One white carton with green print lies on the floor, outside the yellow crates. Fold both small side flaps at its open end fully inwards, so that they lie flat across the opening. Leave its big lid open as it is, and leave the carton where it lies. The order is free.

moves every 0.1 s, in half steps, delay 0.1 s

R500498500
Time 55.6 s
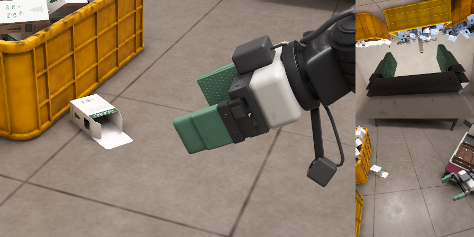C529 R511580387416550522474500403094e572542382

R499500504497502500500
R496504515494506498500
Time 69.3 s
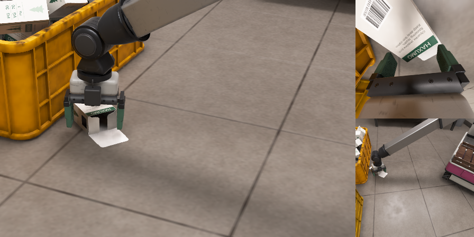C529 R466659522496600502600504497094e488597513

R500476503507532516492
R499478502508532515500
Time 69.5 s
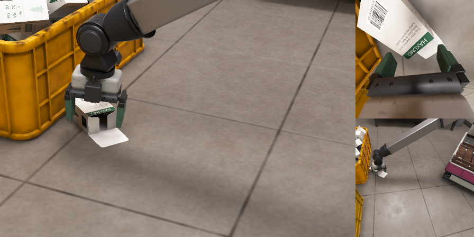C529 R466657523491599506598510486094e491595512

R499478502508532515484
R502478504507532516500
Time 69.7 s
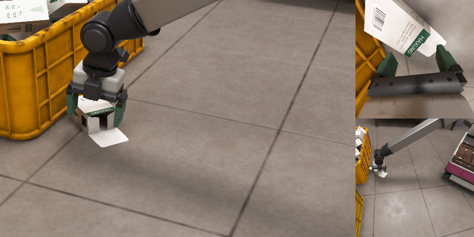C529 R466656523487599509596514478078e492594511

R503478505507532516491
R505480504508532515500
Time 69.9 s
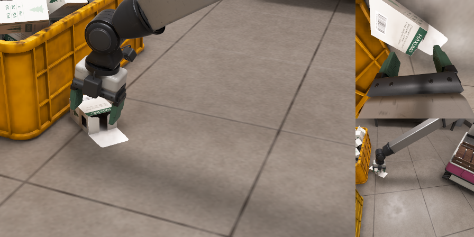C529 R466654523483598513592521467069e494592509

R507482504508532515492
R510488506509532518500
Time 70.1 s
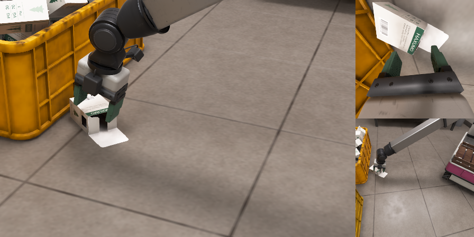C529 R467652523480596519586527457061e496591507

R511496509509532518492
R511504509508532515500
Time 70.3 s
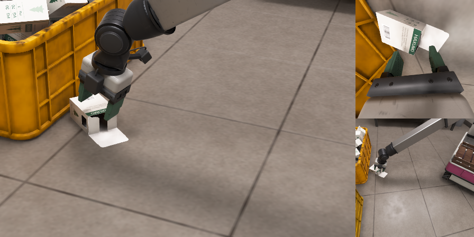C529 R468651524476594524579534448053e499591506

R506510508508530515492
R504512508507530516500
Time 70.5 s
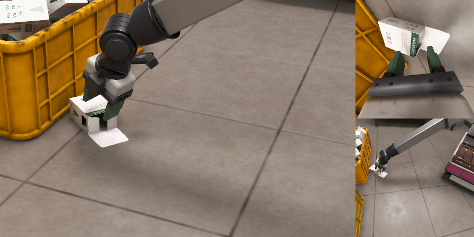C529 R469652525474592530570539440045e501592504

R501514508507532516500
R499512507507530514500
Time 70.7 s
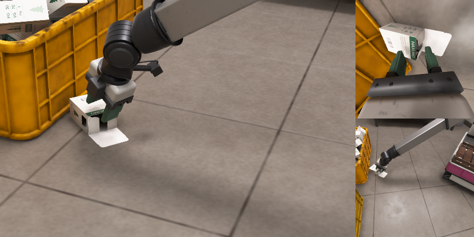C529 R469654526472589537558546433045e502596502

R498512506508526512500
R499512504504516508500
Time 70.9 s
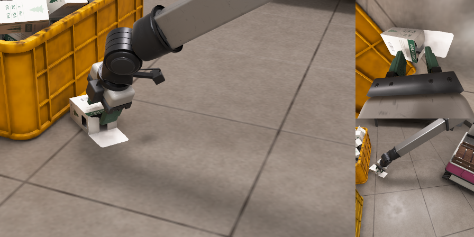C529 R469655527472587541551549430045e502598501

R500512503502506504500
R500506503
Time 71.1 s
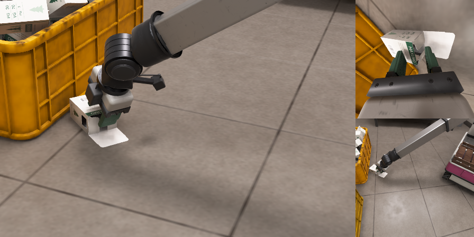C529 R469657527472586543546551428045e502600500

hold
hold
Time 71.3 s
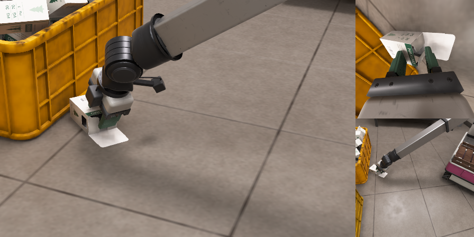C529 R469658528472586543546552428045e502601500

hold
R499504502
R497510503
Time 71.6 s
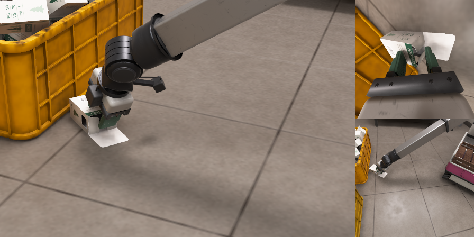C529 R469658528472586543546552428045e502601500

R497508503
R497502503500502500494
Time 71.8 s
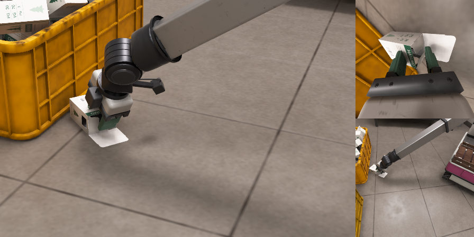C529 R469659528472585544546552428045e502602500

R496500505
R496498507498500499489
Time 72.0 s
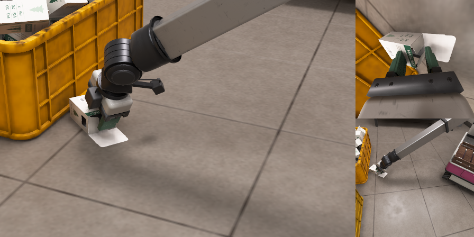C529 R468659528472585544546552428040e501602500

R498498506
R498500506
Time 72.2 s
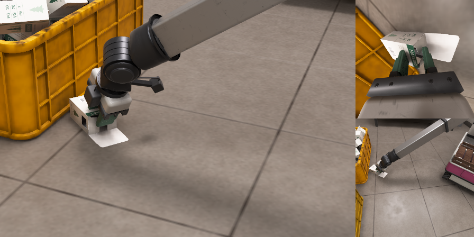C529 R468658529472586543546552428034e501602501

hold
R499500502
